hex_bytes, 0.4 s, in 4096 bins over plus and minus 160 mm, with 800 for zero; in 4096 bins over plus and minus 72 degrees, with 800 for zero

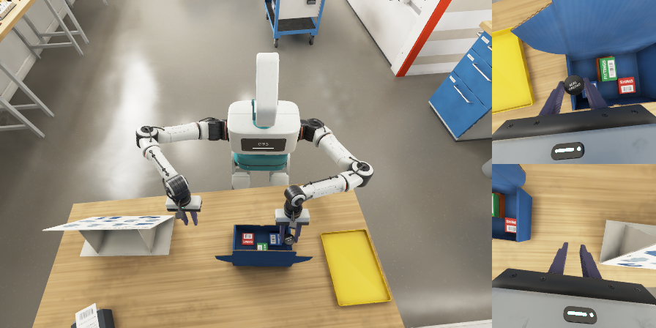R -262 1000 353, 0 99 -17, -100 0 3, 30. L 159 1040 288, 0 94 -35, -100 1 1, 49. Base. Camera 1960, -2 84 54, 100 2 0

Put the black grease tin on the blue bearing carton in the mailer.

800800800800800800C37613A15A0D7F97F580FB2E800800800
